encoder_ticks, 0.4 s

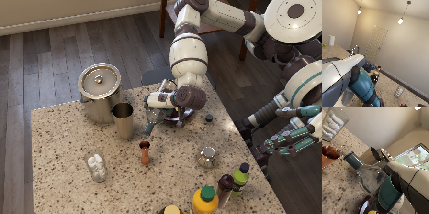R joints 153 5 -111 89 -96 108 -76, 746 52 135, -10 -37 -92, 80 -59 15, 41, tips 22 23 151, 29 85 152, 6 84 154. L joints 55 82 42 126 81 -91 92, 522 457 448, 64 -50 -58, -68 -72 -12, 119, tips 21 13 152, 30 -130 154, 6 -130 154. Torso joints 324. Camera 975 824 1107, -19 -62 -76, -96 29 1
3789,2105,779,3064,959,3281,1186,41,22,23,151,29,85,152,6,84,154,2673,2978,2526,3485,2972,1015,3096,119,21,13,152,30,-130,154,6,-130,154,324

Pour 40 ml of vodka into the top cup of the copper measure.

3790,2103,781,3059,963,3285,1178,26,23,52,145,29,67,148,7,69,146,2674,2977,2526,3485,2972,1014,3095,119,21,13,152,30,-130,154,6,-130,154,324
